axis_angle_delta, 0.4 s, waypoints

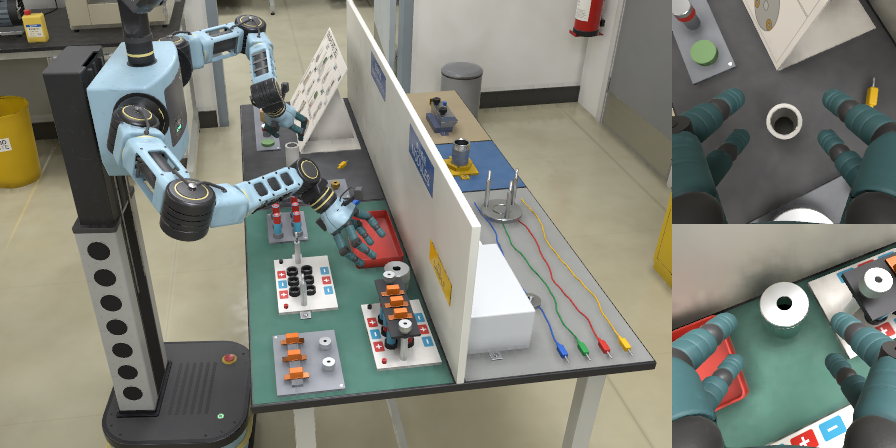R 565 -290 102, 68 -21 -71, -30 -96 0, 69, tips 19 -43 131, 19 43 131, -19 43 131, -19 -43 131. L 368 283 127, 21 61 -76, 94 -33 0, 57, tips 19 36 131, 19 -37 131, -19 -37 131, -19 37 131. Base. Camera 480 -1577 980, 1 84 -53, 100 -2 -2

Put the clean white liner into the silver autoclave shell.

right position: 0.0 0.0 0.0; rotation: 0.01 0.72 0.69 0.3; gripper: 7.0; thumb: 0.0 0.0 0.0; index: 0.0 0.0 0.0; middle: 0.0 0.0 0.0; ring: 0.0 0.0 0.0
left position: 0.8 1.8 -3.6; gripper: 4.7; thumb: 0.0 -0.3 0.0; index: 0.0 0.5 0.0; middle: 0.0 0.5 0.0; ring: 0.0 -0.5 0.0
base: 0.0 0.0 0.0
